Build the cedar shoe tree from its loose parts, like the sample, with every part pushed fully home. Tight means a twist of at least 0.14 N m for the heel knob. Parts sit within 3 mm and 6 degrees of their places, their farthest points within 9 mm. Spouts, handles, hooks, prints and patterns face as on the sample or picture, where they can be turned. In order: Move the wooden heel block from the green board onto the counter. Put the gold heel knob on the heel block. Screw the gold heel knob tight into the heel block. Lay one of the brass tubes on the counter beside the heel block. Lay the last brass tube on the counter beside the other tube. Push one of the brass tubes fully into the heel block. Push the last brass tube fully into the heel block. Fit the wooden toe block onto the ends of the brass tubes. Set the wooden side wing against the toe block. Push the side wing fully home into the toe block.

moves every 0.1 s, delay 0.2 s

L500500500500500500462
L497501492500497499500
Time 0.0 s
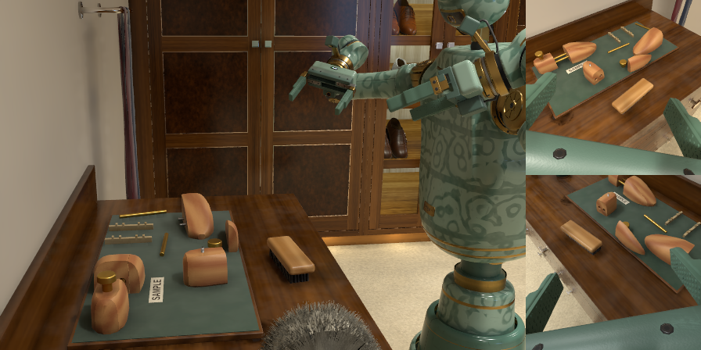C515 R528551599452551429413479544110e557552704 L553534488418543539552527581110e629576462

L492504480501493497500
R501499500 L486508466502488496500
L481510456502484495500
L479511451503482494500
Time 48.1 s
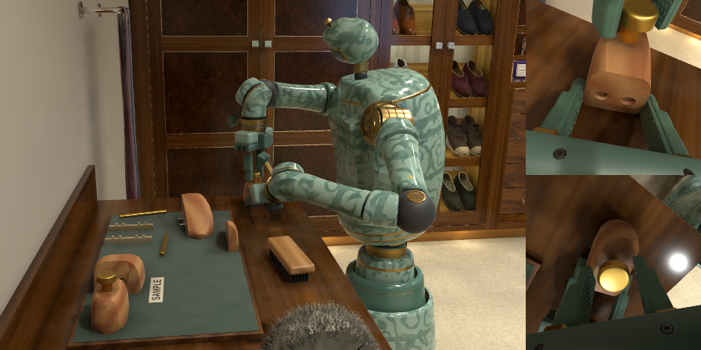C515 R494605629501600500557500582040e499556701 L496618621469550581593500536055e579599547

R501500501500447500500
R500499500499447501500
R501498500499448501500
R501500500499447501500
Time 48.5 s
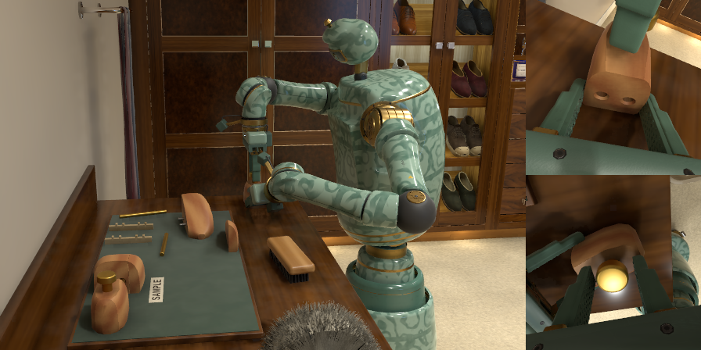C515 R494605629501600500474500597040e500554701 L496618621469550581593500536055e579599547

R501500500500447500500
R500500500500447500500
R500499500499448501500
R500499500499448501500
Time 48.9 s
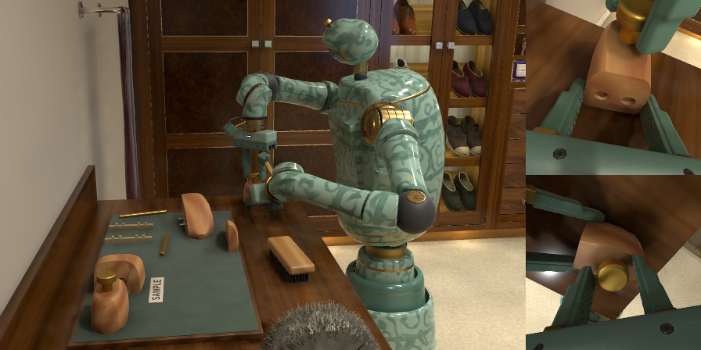C515 R494605629501600500419501558040e500551701 L496618621469550581593500536055e579599547

R501499501500447500500
R501500500500447500500
R500500500499447500500e500500500
R500499500499448500500
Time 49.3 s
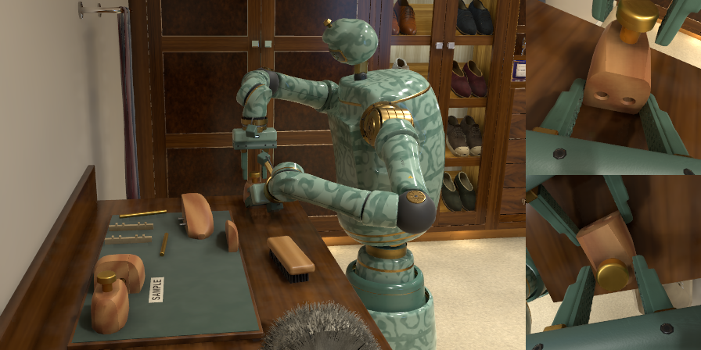C515 R494604629501600500403501475040e501548701 L496618621469550581593500536055e579599547

R500499501499448501500
R501500500499447501500
R501500500500447501500
R501500500500447500500
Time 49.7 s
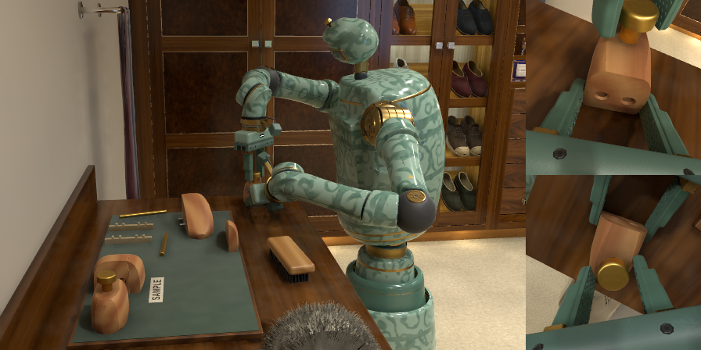C515 R494604629501600500448500414040e501547701 L496618621469550581593500536055e579599547

R500499500500451500500
R500499500500469500500
R500500501500488500500
hold
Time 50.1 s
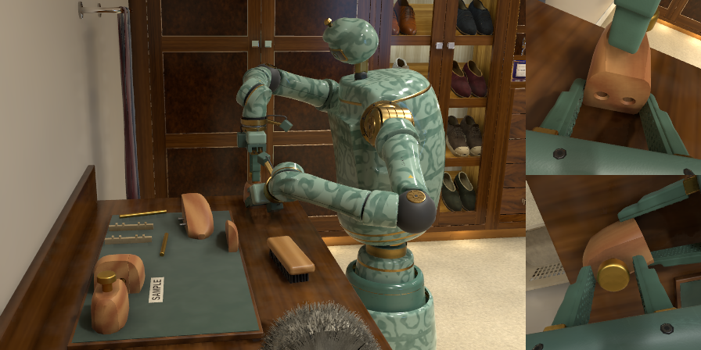C515 R494605629501600500522500402040e502545701 L496618621469550581593500536055e579599547

R501500500500500500485
R501499500
hold
hold
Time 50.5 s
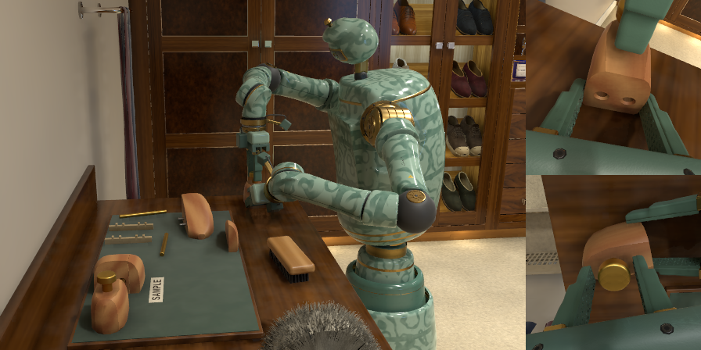C515 R494605629501600500532500405038e502545701 L496618621469550581593500536055e579599547

R500499500500504500500
R500499500500522500495
R500499501500541500500
R500499501500550500500e497505501
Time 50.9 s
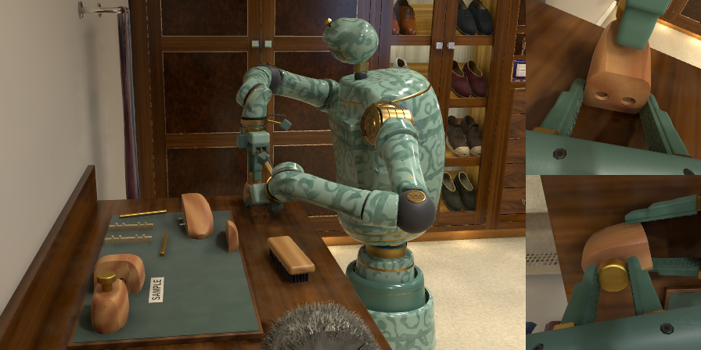C515 R494605629501600500530500405029e502545701 L496618621469550581593500536055e579599547

R500499501500553500500
R500499500501553500500
R500499500501554499500
R500499500500554499500
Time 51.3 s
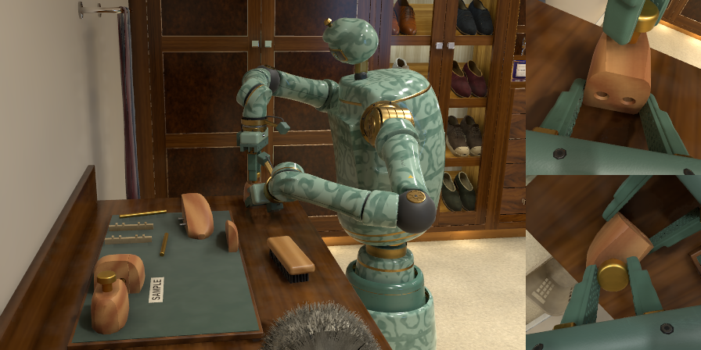C515 R494605629501600500465500407029e501547701 L496618621469550581593500536055e579599547

R500499501500552500500
R500499501501553500500e498507501
R500499501501553499500
R500499501500552499500
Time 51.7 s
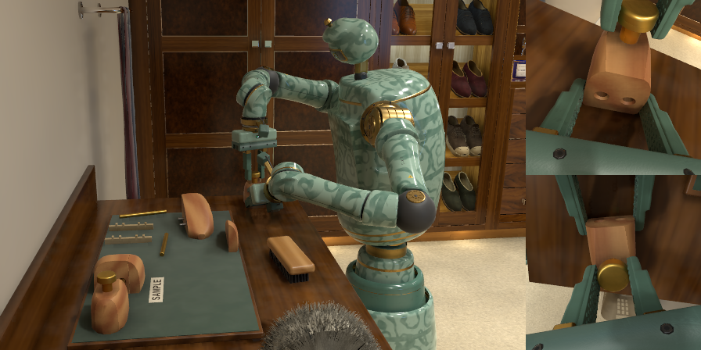C515 R494605629501600499409500459029e501548701 L496618621469550581593499536055e579599547

R500499501500553499500
R500500500501553499500
R500500500501553499500
R500500500500553499500
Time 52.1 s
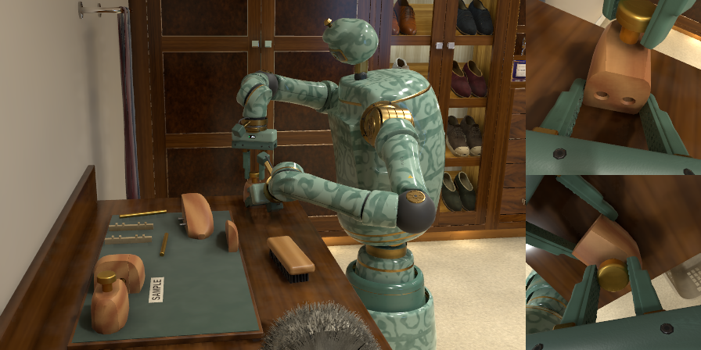C515 R494605629500600499406500535029e500551701 L496618621469550581593499536055e579599547

R500500500500553499500
R500500500500553499500
R500500500500553500500e498509500
R500500500500553500500
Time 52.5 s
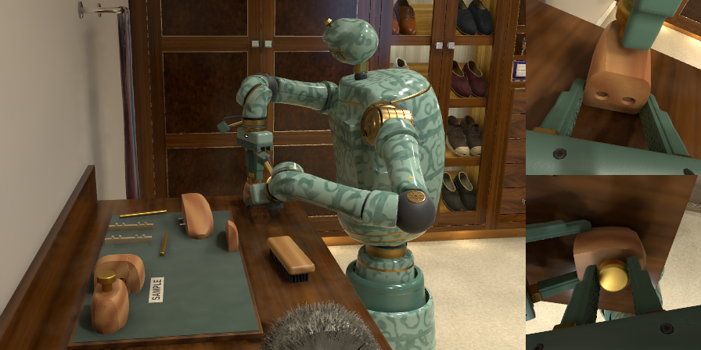C515 R494605629501600500457500590029e500552701 L496618621469550581593500536055e579599547

R500500500500553499500
R500500500500553499500
R500500501500553500500
R500500501500553500500
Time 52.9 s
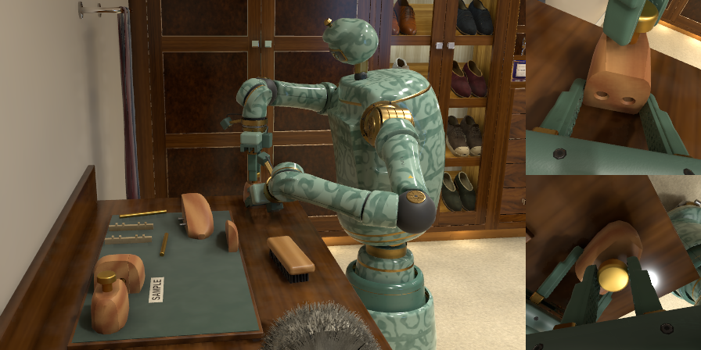C515 R494605629501600500533500594029e499556701 L496618621469550581593500536055e579599547

R500500501501553499500e499511500
R499500501501553499500
R500500500501549499500
R500500500500531500500
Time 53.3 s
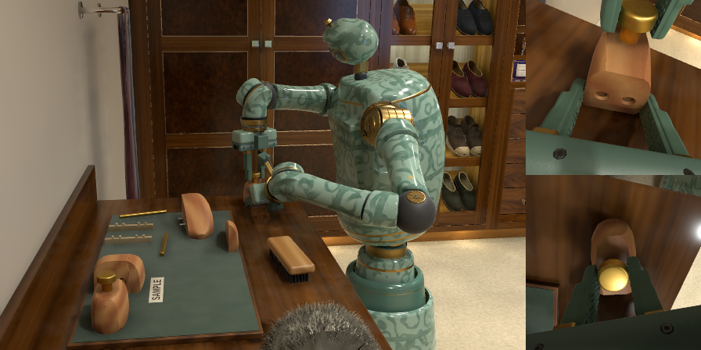C515 R494605629501600499585500552029e499559701 L496618621469550581593500536055e579599547

R500500501500512500500
hold
hold
R500500500500500500511
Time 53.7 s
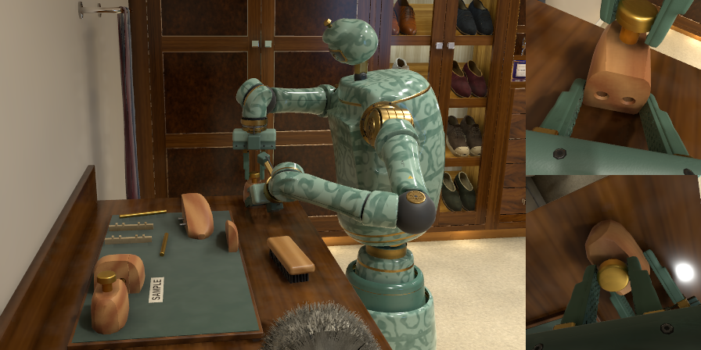C515 R494605629501600500600499497029e499561700 L496618621469550581593500536055e579599547

hold
hold
hold
R501499501500496500500
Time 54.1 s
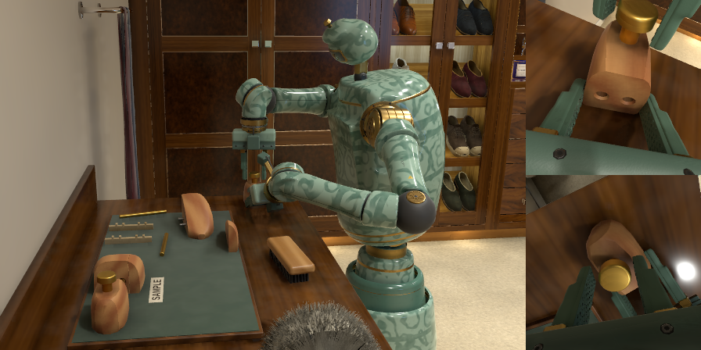C515 R494605629501600499600499497040e499562700 L496618621469550581593500536055e579599547

R501499500500478500500
R501499500500458501500
R501500500500449501500
R500500500499448501500
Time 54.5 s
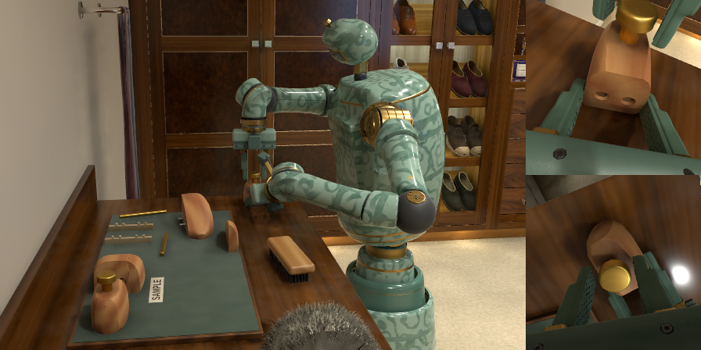C515 R494605629501600500600499503040e499561701 L496618621469550581593500536055e579599547

R500499500499448500500
R500499501500447501500e501494501
R501499500500447501500
R501500500499447501500
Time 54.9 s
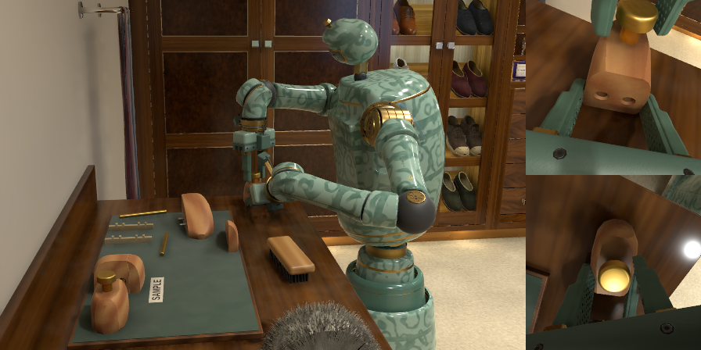C515 R494605629501600499565500576040e499557701 L496618621469550581593500536055e579599547

R500500500499447501500
R500499501500447501500
R500499500500448500500
R500499500499447500500
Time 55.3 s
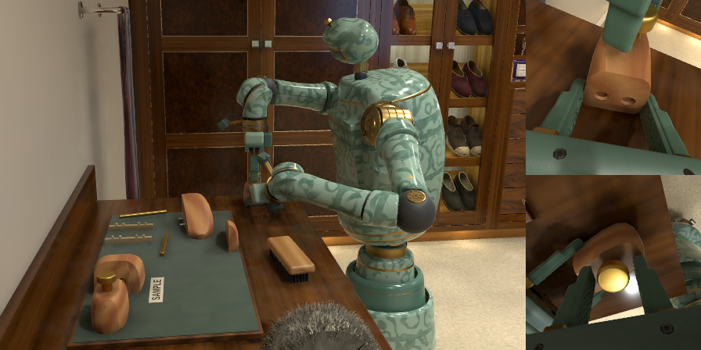C515 R494605629500600499492501600040e499554701 L496618621469550581593500536055e579599547

R501500500499447501500
R501500500499447501500e500498500
R501499500500447501500
R500499500500448501500
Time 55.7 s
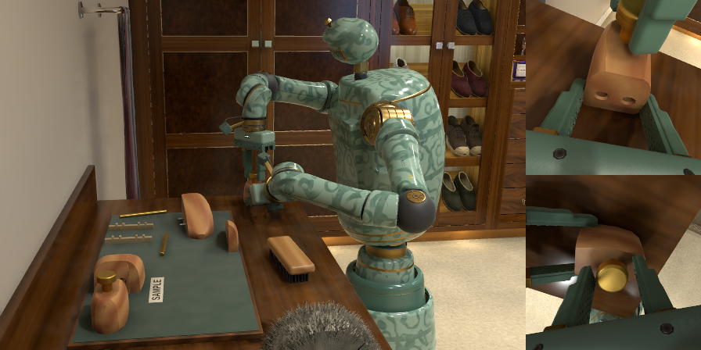C515 R494605629501600499432501573040e500551702 L496618621469550581593500536055e579599547

R500499500499447500500
R500500500499447500500
R500500500499447501500
R501499501500447501500
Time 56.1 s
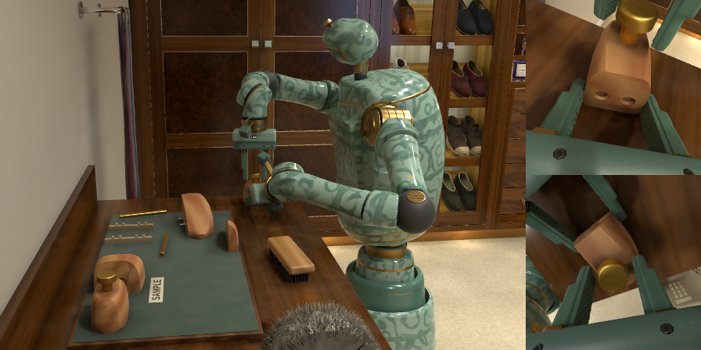C515 R494605629501600499400501495040e501549701 L496618621469550581593500536055e579599547

R501499501500446501500
R501500500499447500500
R500500500499448500500
R500499500500447501500
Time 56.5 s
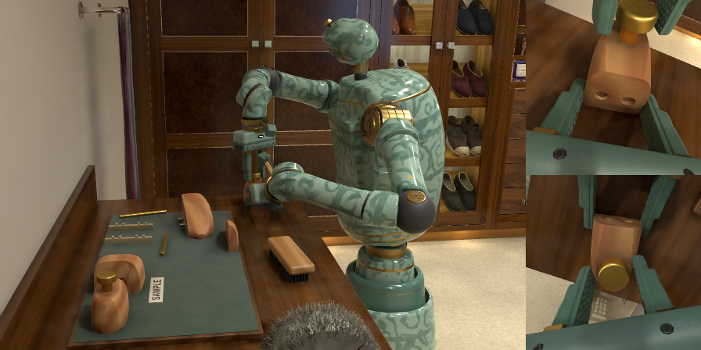C515 R494605629501600499433500425040e501547701 L496618621469550581593500536055e579599547

R501499500500446501500
R501500500500450501500e500502499
R500500500499469500500
R500500501500489500500
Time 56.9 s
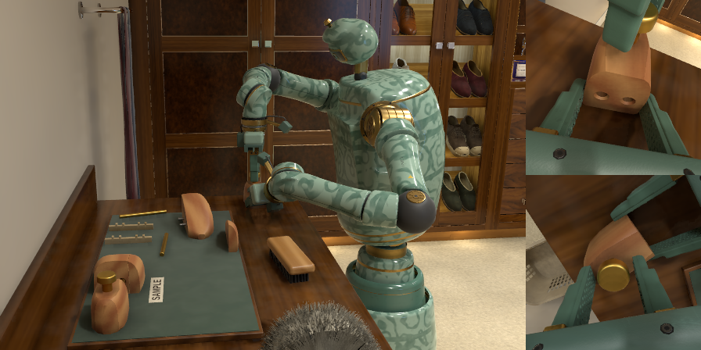C515 R494605629501600500504500400040e502545701 L496618621469550581593500536055e579599547

R501499500500498500500
R501499500500500500485
hold
hold
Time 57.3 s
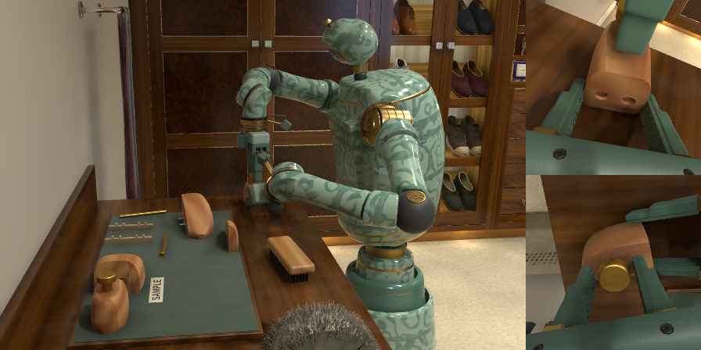C515 R494605629501600500532499405040e502546701 L496618621469550581593500536055e579599547

hold
R500500500500504500500
R500500500500521500495
R500500500501540500500
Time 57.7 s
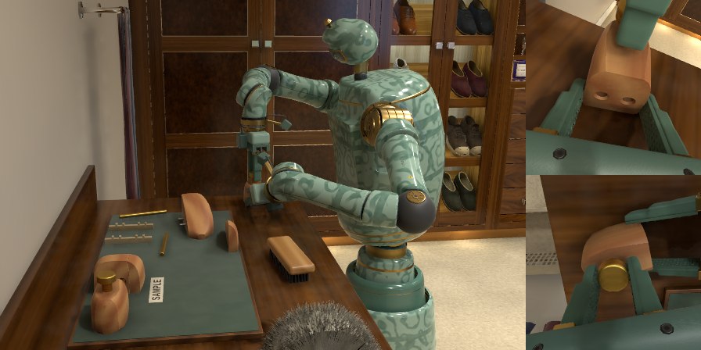C515 R494605629501600499532499405029e502546701 L496618621469550581593500536055e579599547

R500500500501549499500
R500500501500552499500
R500500501500552500500
R500500501501552499500
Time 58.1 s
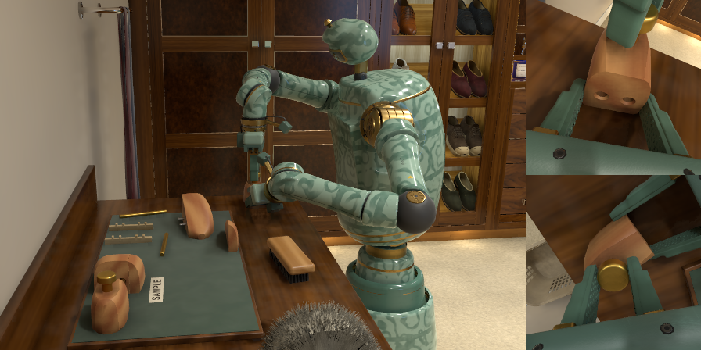C515 R494605629501600500484500401029e501547701 L496618621469550581593500536055e579599547

R500500500501552499500
R500500501501552499500
R500500501501552499500
R500500501501552499500e498508499
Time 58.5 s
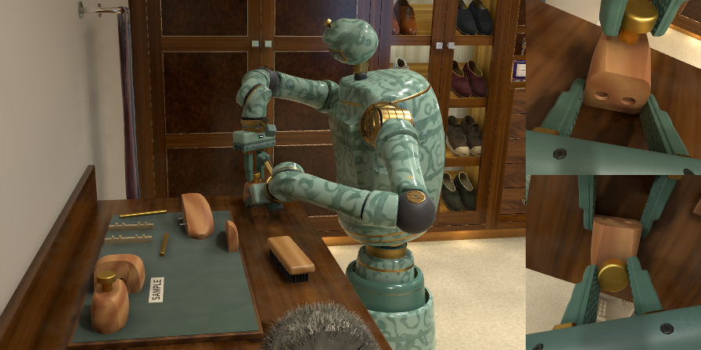C515 R494605628501600499420500440029e501548701 L496618621469550581593500536055e579599547

R500500501501552499500
R500500501500552499500
R500500501500552499500
R500500500500552499500
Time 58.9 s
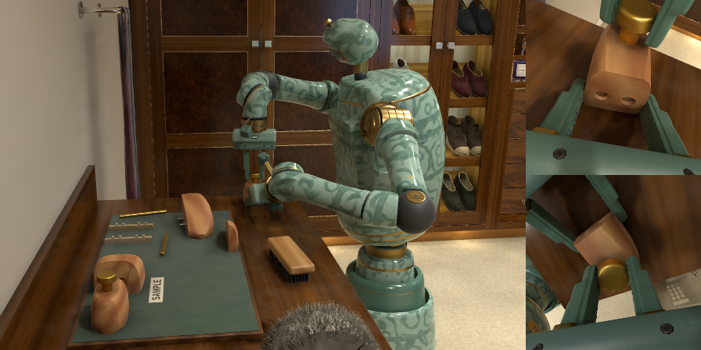C515 R494605629501600499401501511029e500550701 L496618621469550581593499536055e579599547

R500500500501552499500
R500500500500552499500
R500500500500552499500
R500500501500552499500
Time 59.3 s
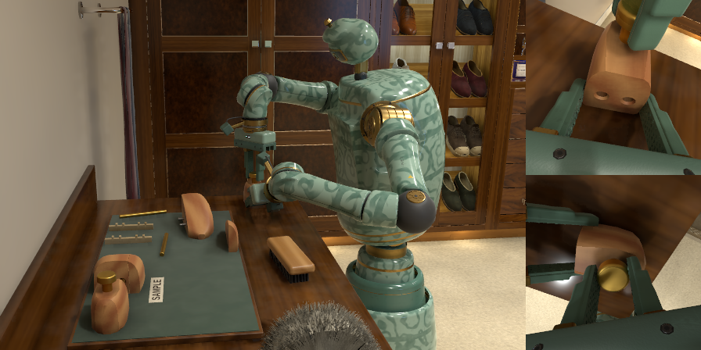C515 R494605629500600500436500577029e500552701 L496618621469550581593500536055e579599547

R500500500500551499500
R500500500500552499500e498511501
R500500500500552499500
R500500501500552499500
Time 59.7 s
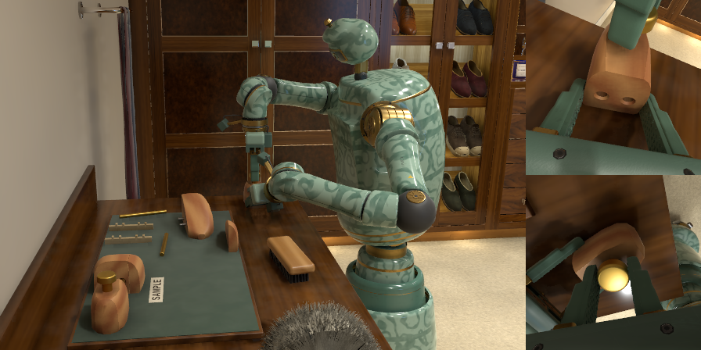C515 R494605629501600500507500600029e500554701 L496618621469550581593500536055e579599547

R500500501501551500500
R500500501501549500500
R500500500501540499500
R500500501500531499500
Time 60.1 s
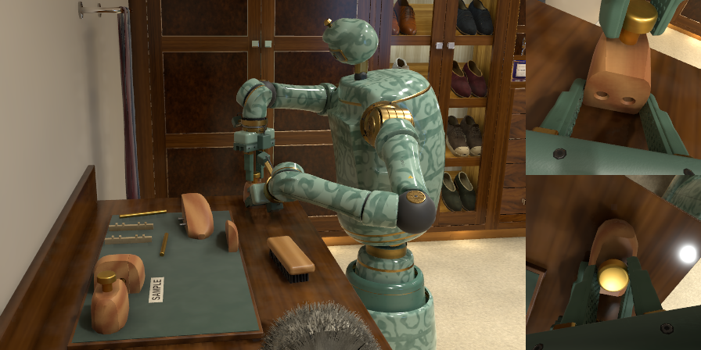C515 R494605629501600500574500567029e499558701 L496618621469550581593500536055e579599547

R500500501500525500500
R500500501500524500500
R500500500500524500500
R500500500500523500500
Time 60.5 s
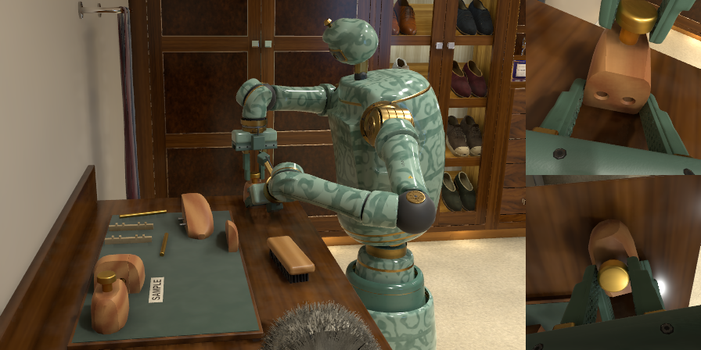C515 R494605629501600499596499528029e499560701 L496618621469550581593500535055e579599547

R500500500500514500500
hold
R500500499500501500500
hold
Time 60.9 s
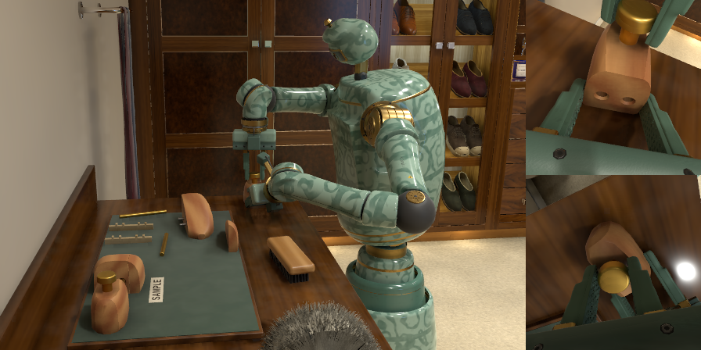C515 R494605629501600500600499495029e499561701 L496618621469550581594500535055e579599547

hold
R500500499500500500490
hold
hold
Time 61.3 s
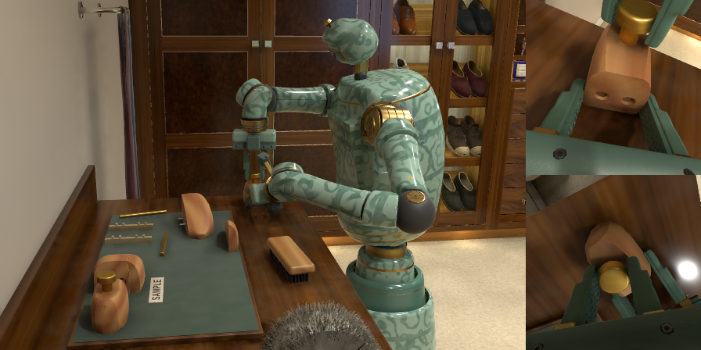C515 R494605629501600500600499494029e499561701 L496618621469550581593500536055e579599547

R500500500500502500500
R500500500500503500500
hold
hold
L500500500500500500500
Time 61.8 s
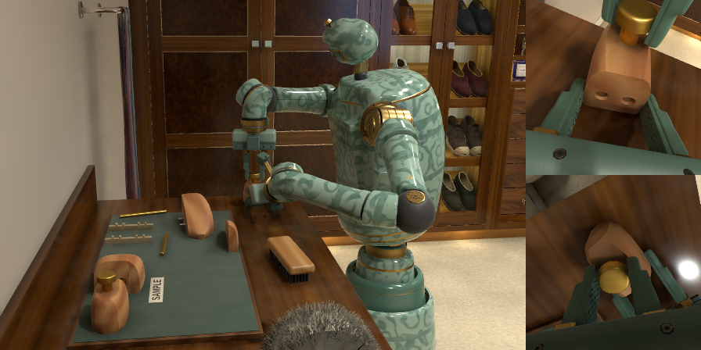C515 R494605629501600500600499492028e499561700 L496618621470550581594500535055e578599547

hold
hold
hold
L500500500500500500500
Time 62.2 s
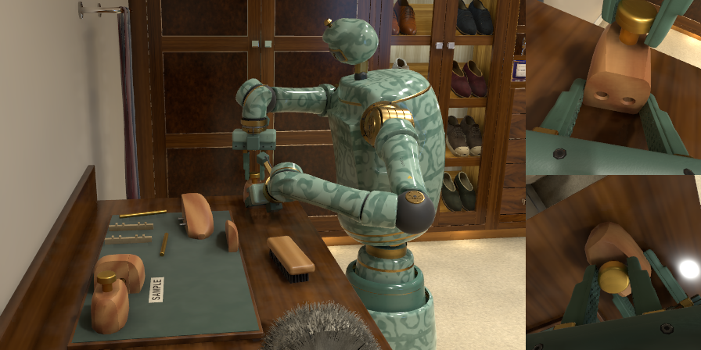C515 R494605629501600500600499492028e499561700 L496618621470550581594499535055e578599547

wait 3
L500500500500500500520
hold
hold
R500500500 L503495494500499501500
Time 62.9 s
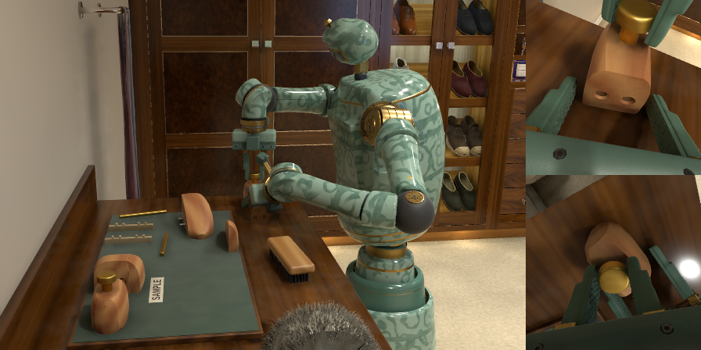C515 R494605629501600500600499491028e499561700 L496618621471550582594499534075e578599547

L507489485499498501500
L510478479
L509464480
L506457483
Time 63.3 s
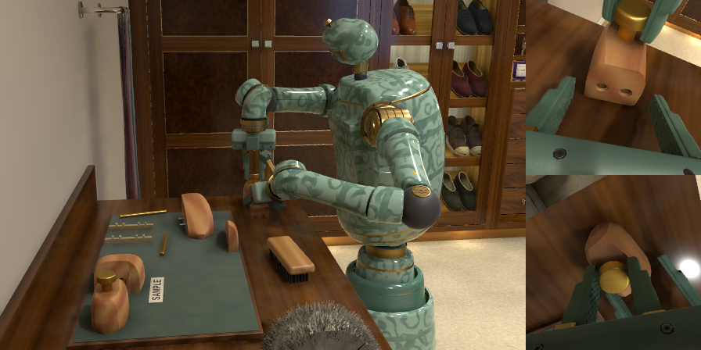C515 R494605629501600500600499491028e499561700 L497615616469550581593500536075e581596546

L505456487
L504461490
L503469493
L502480495
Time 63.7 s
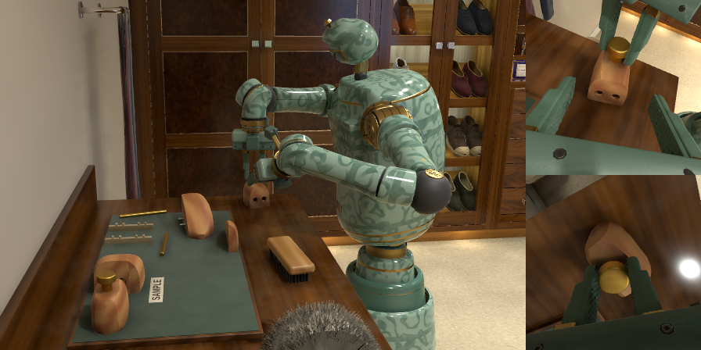C515 R494605629501600500600499491028e499561700 L500597610469550581593501536075e584586543

hold
hold
hold
hold
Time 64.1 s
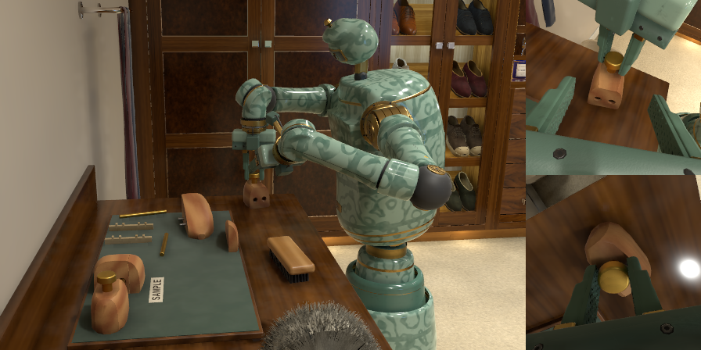C515 R494605629501600500600499491028e499561700 L501590608469550581593500536075e584584542

hold
L500500500500500499500
L498500499501499499500e498504501
L496501497502497498500e497508502
L493503496502496496500e497508501
L490503495503495495500e495507501
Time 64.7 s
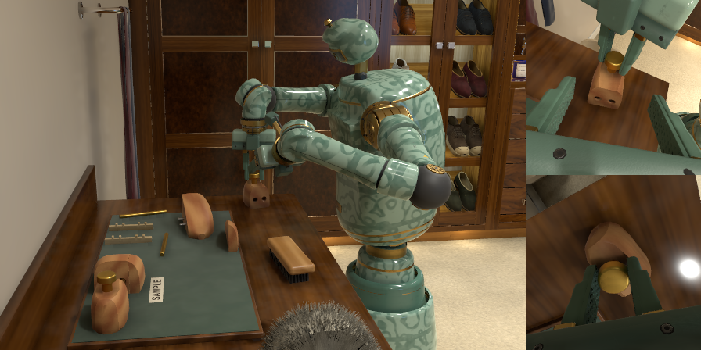C515 R494605629501600500600499491028e499561700 L500590608469550581593499536075e584584542

L488504495504494494500e493509502
L486505495504493493500e489512503
L483506496504493492500e485514504
L481507497505493491500e483513504
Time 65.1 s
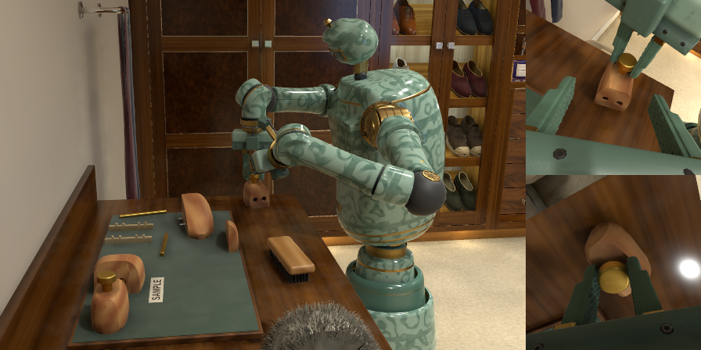C515 R494605629501600500600499491028e499561700 L496592606466549581590491543075e581588543

L479508499505492489500e481512505
L477509501505492488500e477511506
L474508505504493488500
L472508508503493487500
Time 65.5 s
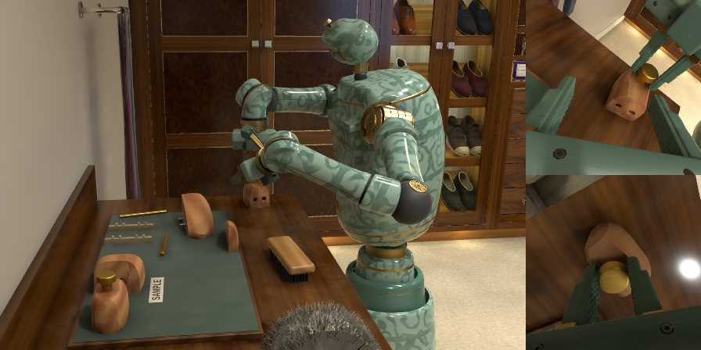C515 R494605629501600500600499491028e499561700 L488595604465548580582475551075e574593545

L471508511502493486500
L470507514501493485500e463499508
L470505517499494485500e462492508
L469503518496493486500e460487510
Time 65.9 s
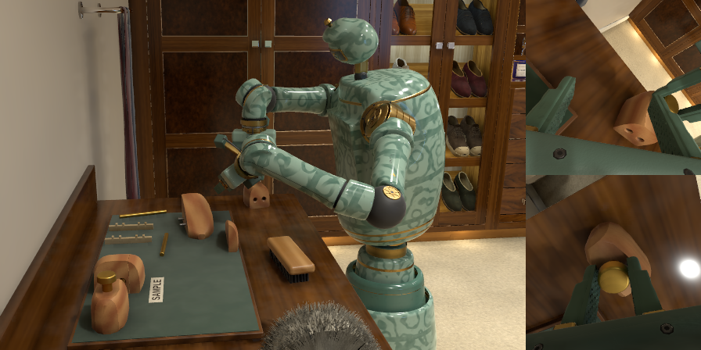C515 R494605629501600500600499491028e499561700 L476599608466551579570457557075e561597549

L470501517493492487500e461483512
L470500516491491487500e461477513
L470497514489490488500e462472514
L471494509487489490500e466468514
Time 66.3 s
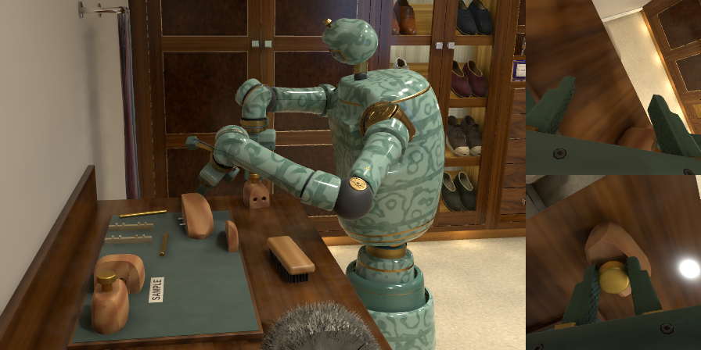C515 R494605629501600500600499491028e499561700 L463601615471561574554447566075e544592554

L472491505486487492500e470464514
L473487499485485494500e474461515
L473483494484484496500e479460515
L475479488483483498500e483457515
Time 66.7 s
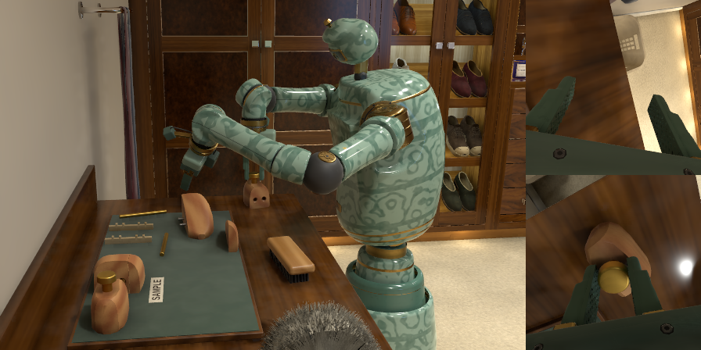C515 R494605629501600500600499492028e499561700 L452599619472576559536451579075e529579560

L477475484484482500500e487458515
L479470480485481502500e491459515
L482468478485482504500e495462514
L485467477487483505500e498464513
